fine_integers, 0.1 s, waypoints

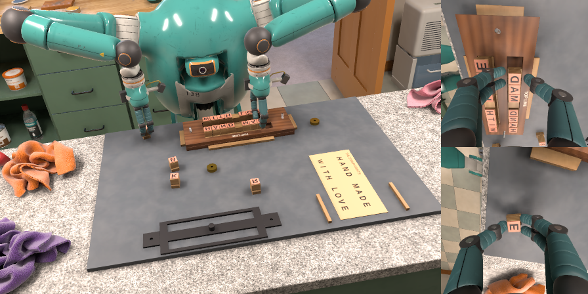R 351 -205 909, 0 -1 -100, 96 27 0, 20, tips 0 -19 146, 12 17 147, -12 18 147. L 413 133 921, 1 0 -100, 100 -2 1, 30, tips 0 24 146, 12 -23 147, -12 -23 147. Base. Camera 1439 -65 1605, -80 6 -60, 14 99 -9
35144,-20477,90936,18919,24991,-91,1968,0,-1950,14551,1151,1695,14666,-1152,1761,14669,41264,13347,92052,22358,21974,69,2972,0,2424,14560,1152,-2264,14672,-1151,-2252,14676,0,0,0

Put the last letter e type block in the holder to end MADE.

35115,-20485,92509,18871,25030,-87,356,0,-1090,14270,1152,1131,14444,-1152,1372,14517,41316,13852,93535,22286,21908,204,3093,0,2400,14555,1151,-2250,14670,-1152,-2240,14675,6,45,-10
